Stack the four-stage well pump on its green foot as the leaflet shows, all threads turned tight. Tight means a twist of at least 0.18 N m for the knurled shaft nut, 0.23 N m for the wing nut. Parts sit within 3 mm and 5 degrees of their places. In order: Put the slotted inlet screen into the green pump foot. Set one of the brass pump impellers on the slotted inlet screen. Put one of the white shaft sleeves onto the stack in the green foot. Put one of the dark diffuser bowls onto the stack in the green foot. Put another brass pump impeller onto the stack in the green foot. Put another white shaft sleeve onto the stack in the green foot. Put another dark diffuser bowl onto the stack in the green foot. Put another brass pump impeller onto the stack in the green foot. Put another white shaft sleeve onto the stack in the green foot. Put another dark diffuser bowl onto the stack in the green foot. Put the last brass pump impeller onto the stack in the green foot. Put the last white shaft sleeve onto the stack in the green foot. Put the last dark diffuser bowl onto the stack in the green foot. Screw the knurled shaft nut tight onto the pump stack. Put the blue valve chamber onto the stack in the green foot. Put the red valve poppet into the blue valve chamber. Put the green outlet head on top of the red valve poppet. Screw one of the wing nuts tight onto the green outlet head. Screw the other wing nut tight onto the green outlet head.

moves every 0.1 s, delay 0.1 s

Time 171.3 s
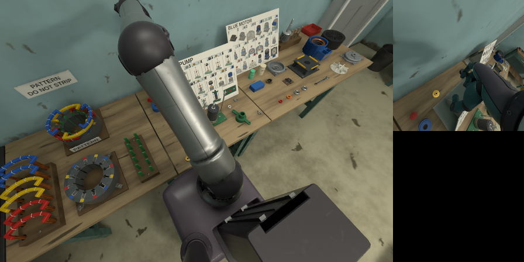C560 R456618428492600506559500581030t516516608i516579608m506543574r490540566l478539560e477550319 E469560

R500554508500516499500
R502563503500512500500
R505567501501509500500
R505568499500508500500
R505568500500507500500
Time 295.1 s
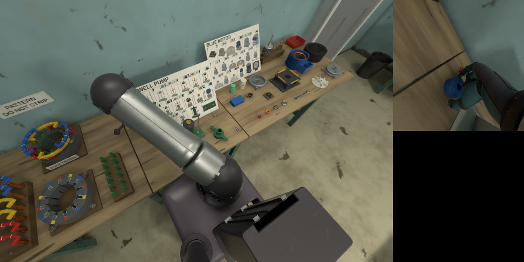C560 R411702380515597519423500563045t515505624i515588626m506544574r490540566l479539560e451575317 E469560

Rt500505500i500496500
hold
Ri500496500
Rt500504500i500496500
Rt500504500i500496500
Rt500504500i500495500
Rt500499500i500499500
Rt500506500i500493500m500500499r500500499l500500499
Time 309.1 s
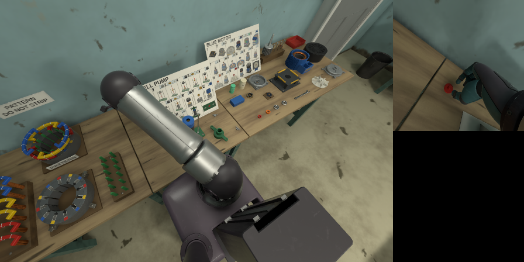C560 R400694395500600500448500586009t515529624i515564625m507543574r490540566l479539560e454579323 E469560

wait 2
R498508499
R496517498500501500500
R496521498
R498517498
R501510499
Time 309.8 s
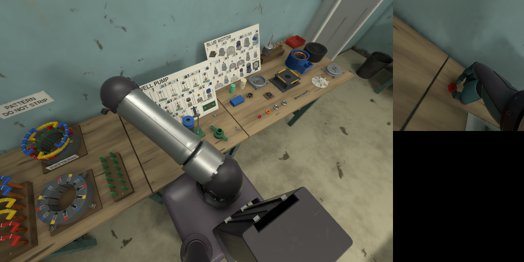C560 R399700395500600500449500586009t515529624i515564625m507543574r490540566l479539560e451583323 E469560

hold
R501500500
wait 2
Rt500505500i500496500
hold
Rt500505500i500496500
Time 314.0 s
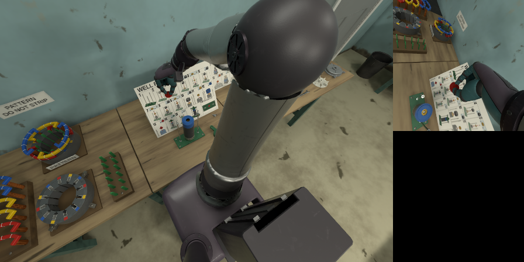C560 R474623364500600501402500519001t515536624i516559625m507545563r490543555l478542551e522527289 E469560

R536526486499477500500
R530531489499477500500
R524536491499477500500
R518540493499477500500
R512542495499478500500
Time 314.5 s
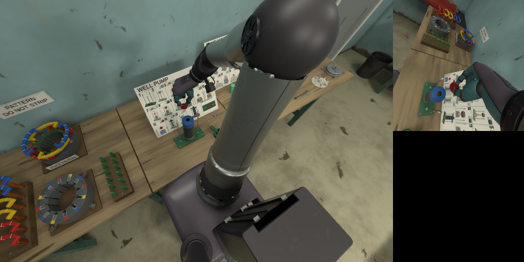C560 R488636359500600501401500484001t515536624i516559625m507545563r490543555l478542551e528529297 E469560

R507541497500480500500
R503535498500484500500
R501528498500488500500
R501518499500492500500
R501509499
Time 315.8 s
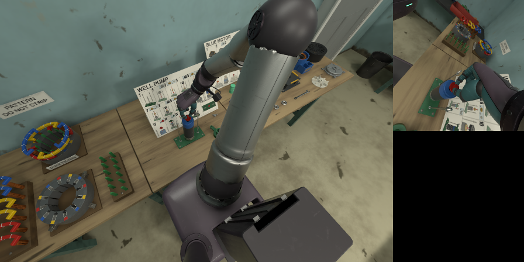C560 R491654357500600500410500457001t515536624i516559625m507545563r490543555l478542551e535538317 E469560

hold
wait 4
R501504499
R501508500
R501511500
R501510500
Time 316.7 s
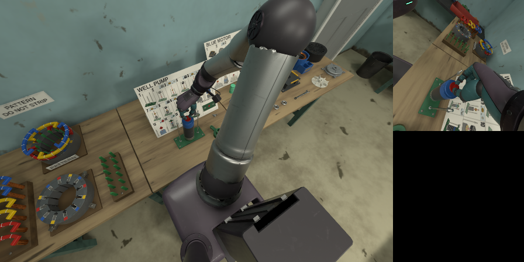C560 R490656357500600500410500457001t515536624i516559625m507545563r490543555l478542551e535538318 E469560

R501506499
hold
hold
R500500499t503511496
hold
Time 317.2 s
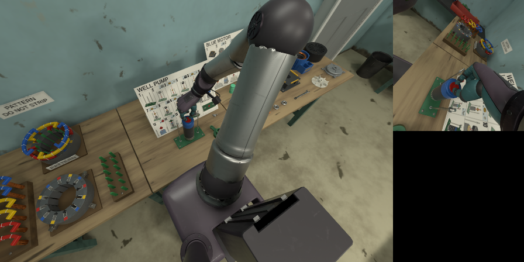C560 R491658357500600500410500457001t515536624i516559625m507545563r490543555l478542551e536540320 E469560

hold
hold
Rt501505498i500495498
Rt499500500i500500501
R501499499t500498500i500502500
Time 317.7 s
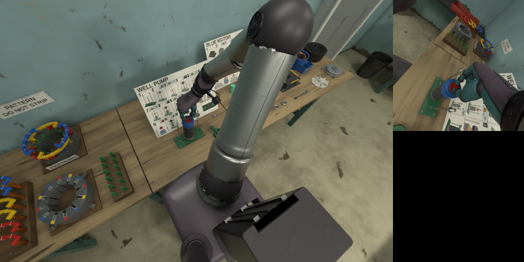C560 R491658357500600500410500457001t516535624i516559625m507545563r490543555l478542551e536540320 E469560

Rt500496500i500505500
Rt500489500i500511499m500500502r500499502l500499501
Rt500485500i499515500m500497504r500496503l501497503
Rt499488500i499511500m500498508r500499505l501498505
Rt499494500i499505500m500499507r500499504
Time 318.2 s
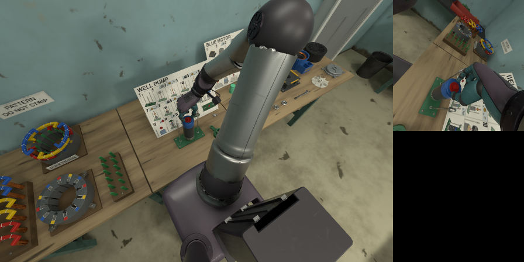C560 R491658357500600500410500457020t516523624i516572625m507543566r490541558l478540553e536540320 E469560

Rm499501506r500500507l500500502
Rm499501504r500499505l500500502
R500492499
R500478499l500500502
R508469501499501499500r500500501
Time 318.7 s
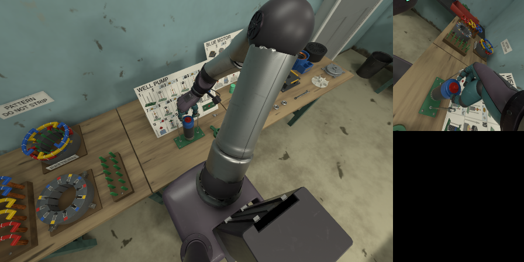C560 R491656357500600500410500457025t515519624i515575625m506543574r490540565l478539557e536539319 E469560

R523469503495503497500l500500502
R539482507492505496500l501500502
R552500510488508495500
R557516512487509495500
R558526512486509495500
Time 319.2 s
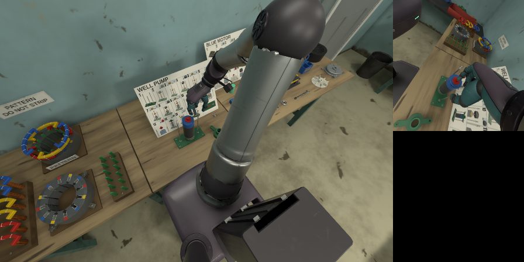C560 R505649360504599489407500463025t515519624i515575625m506543574r490540566l479539560e536537315 E469560

R554534510487508496500
R549541509489507496500
R541549507491506497500
R532555505493505497500
R523556503495503498500
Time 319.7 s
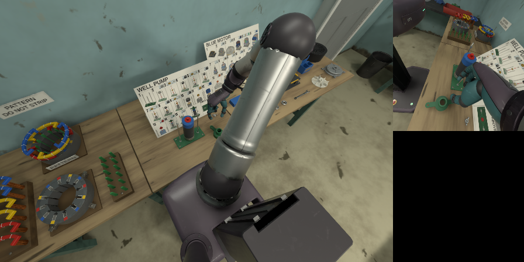C560 R527666364507595471403499474025t515519624i515575625m506543574r490540566l479539560e547550330 E469560

R515552502497502498500
R508544501499501499500
R504534500
R501522499
hold
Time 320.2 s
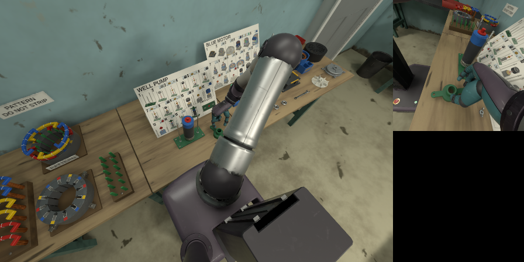C560 R532686364508594466403500477025t515519624i515575625m506543574r490540566l479539560e553566341 E469560

R499503499
hold
hold
hold
R500499499
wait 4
R500510495
R501520492
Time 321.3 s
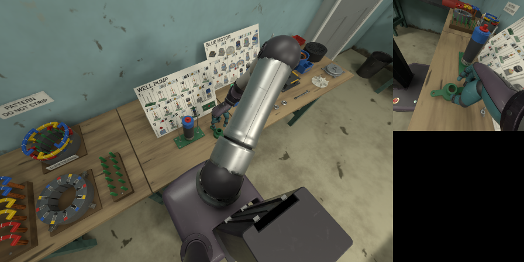C560 R532688365508594467403500477025t515519624i515575625m506543574r490540566l479539560e554568342 E469560

R501524492499500500500
R501520495
R500512498
hold
R500501499
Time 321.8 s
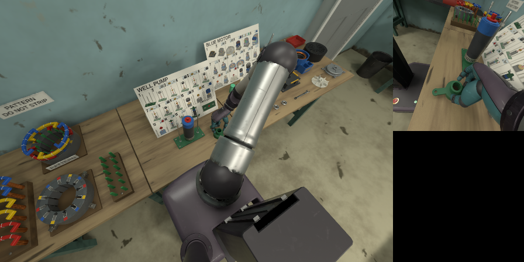C560 R532696362508594466403500477025t515519624i515575625m506543574r490540566l479539560e555574345 E469560

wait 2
Rt500505500i500496500
hold
Rt500505500i500496500
Rt500504500i500496500
Rt500504500i500496500
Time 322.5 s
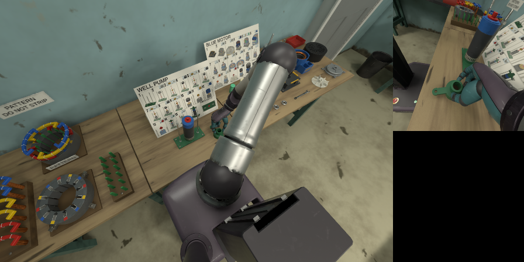C560 R532697363508594466403500477018t515524625i515571625m506543574r490540566l479539560e555574345 E469560

Rt500501500i500499500
Rt501509498i501492498m500500499r500500499l500500499
Rt502517495i502484495m500500497r500500497l500500497
Rt502523493i503478494
Rm500500497r500500497l501500497
Rt502522493i502479494m500500497r500500497l501501498
Rm500500497r500500497l501501498
R499491499500498500500m500500497r500500497l500500498
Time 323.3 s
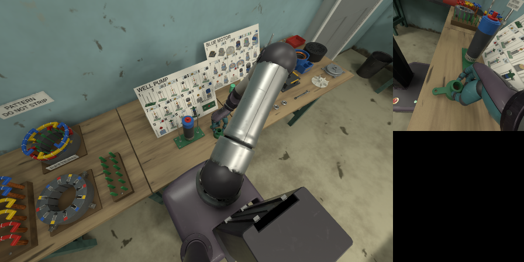C560 R532697363508594466403500477015t515526624i515569625m506543569r490540562l479540556e555574345 E469560

R499475499500494500500m500500497r500500497l500500498
R499457499501490500500
R499443498500487500500m500500497r500501498l500501498
R498436498500485500500
R496434498500483500500
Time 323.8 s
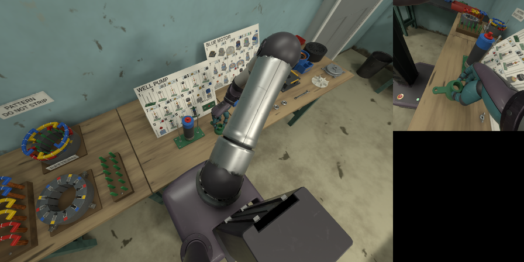C560 R532682363512594468406500465015t515526624i514569625m506543565r490540558l479540553e552565341 E469560

R493435498500481500500m500501499r499501498l500501499
R489437497499479500500
R485442497499478500500
R481448496499478500500i504478493m500501499r500502499
R478456496500478500500
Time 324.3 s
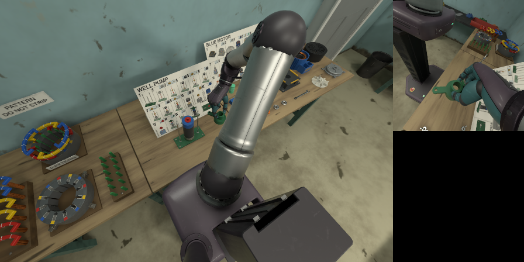C560 R528655362521594473421500438015t515526624i514569625m506544563r490542556l478542551e543550331 E469560

R475463495499478500500
R472470495499477500500
R469477494500477499500
R467482494500478500500
R465488493500478500500
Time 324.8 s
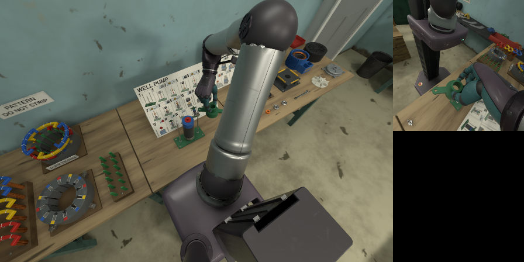C560 R517641361529594482447500415016t515526624i515569625m506545562r490543556l478542551e534543326 E469560

R464491493500478500500
R464495493500478500500
R465497494500480500500
R467500494499481500500
R469503494500482500500
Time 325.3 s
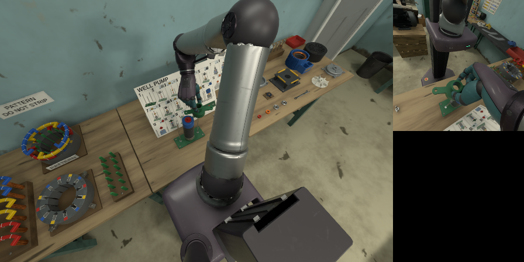C560 R501638359533594492478500402016t515526624i515569625m506545562r490543556l478542551e526543327 E469560

R471507494500483500500
R477511495500485500500
R484515497500490500500
R492514498500494500500
R497509499
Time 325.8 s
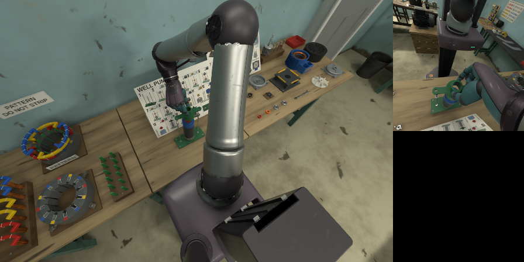C560 R491643357535594500500500400016t515526624i515569625m506545562r490543556l478542551e519546332 E469560

hold
R500499499
hold
hold
hold
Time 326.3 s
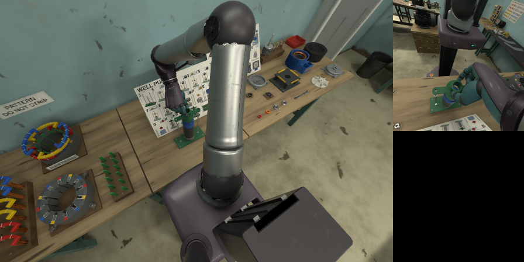C560 R490645357535594500501500400016t515526624i515569625m506545562r490543556l478542551e518547333 E469560

hold
hold
R501501499500498501500
R502504500501497501500
R502509499
R501512499500498500500
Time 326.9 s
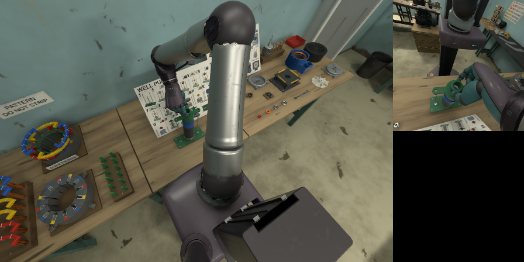C560 R490645357534594501503500400016t515526624i515569625m506545562r490543556l478542551e518547333 E469560

R500514499500499500500
R501514499
R501509499
R501504499
hold
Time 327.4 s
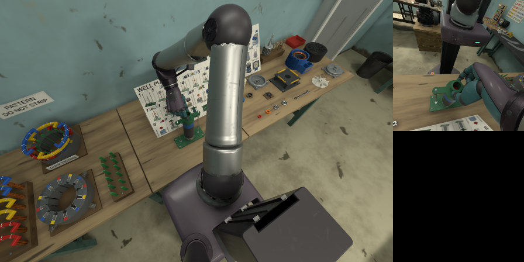C560 R490651357534594502505500400016t515526624i516569625m506545562r490543556l478542551e517549336 E469560

hold
Rt501511497i501489497
Rt500499500i500499500
Rt500498500i500502500
Rt500497500i500504500
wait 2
R501496499t500498500i500499500m500499504r500498504l500499501
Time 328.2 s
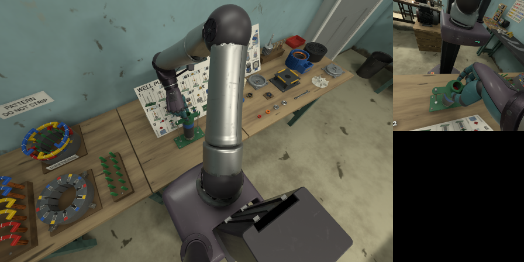C560 R490651357534594502505500400021t515523624i515573625m506545562r490543556l478542551e517549336 E469560

R501489499t500498500i500499500m500498507r500499504l501498505
R501487499i499500500m500499508r500498507l500499504
Rm500500507l500499503
R500496500i500501500m500500505r500500503l500500502
Rm500500502r500500502
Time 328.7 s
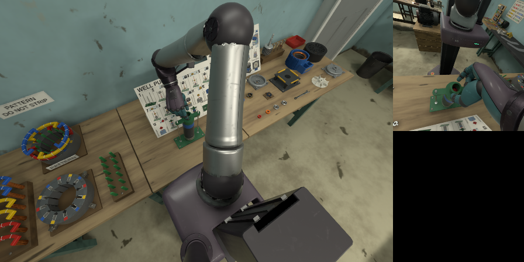C560 R490648357534594502505500400022t515521624i515573625m506544571r490541563l478540555e518548335 E469560

Rm500500502r500500502l500500502
hold
R509498501500502500500t500505500i500490500r500499502l501499503
R523495505500507500500
R540496510500513500500i500496500r500500501
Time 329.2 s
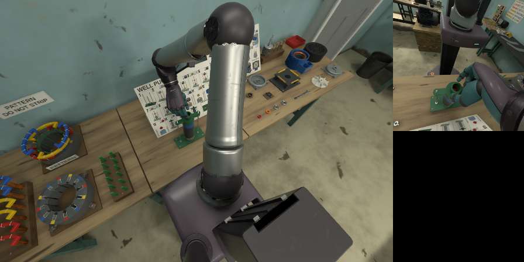C560 R492648358534594501503500400018t515523624i515569625m506543574r490540566l479539559e518548335 E469560

R554502514500517501500t500504500i500497500
R561509516500519501500
R564514517500520501500t500504500
R564515517500521500500i500497499l500500499
R565515517500520500500t501509498i501490497m500500498r500500498l500501498
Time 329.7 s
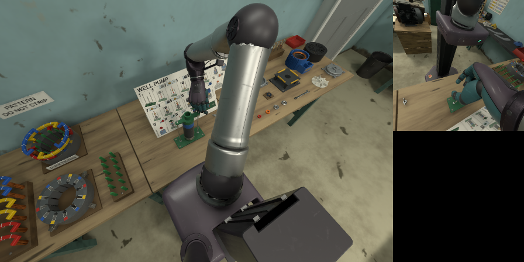C560 R515650364532594492477500403010t515528624i515564625m506543574r490540566l479539560e529548333 E469560

R565515517500520500500t500502499i500497499m500500499r500500499l500500499
R565515517501520501500t501507498i501493498m500500498r500500498l500500499
R563518516501521501500t500496501i499506502m500500501r500500501l500500501
R559523515501522500500
R551531513501522500500
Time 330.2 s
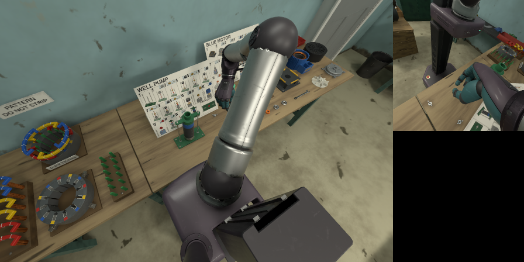C560 R541657371527595484450500414001t516534623i516557624m506543573r490540565l479539558e544555337 E469560

R541540510501523500500
R528549507501523500500
R517557504501523500500
R508559501501521500500
R503556499501519500500
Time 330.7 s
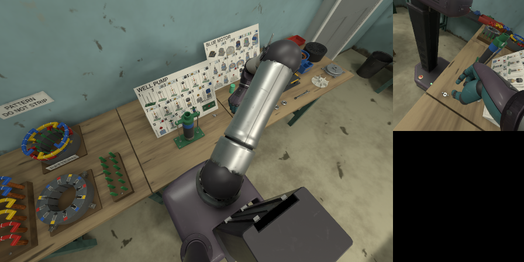C560 R558678376519595475421499439008t515530624i515563625m506543574r490540566l479539559e556571343 E469560

R500546499501516500500
R500535499501512500500
R500523499501508500500
hold
hold
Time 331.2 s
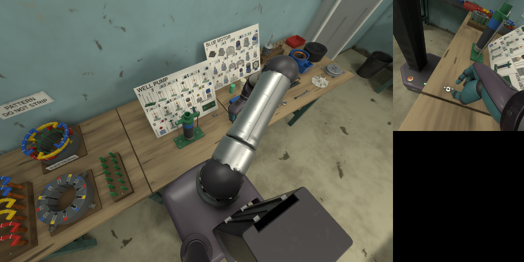C560 R558696376513595472410500457009t515530624i515563625m506543574r490540566l479539559e562584346 E469560

hold
R499499499
hold
hold
hold
R499499499
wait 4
R499499498
hold
hold
hold
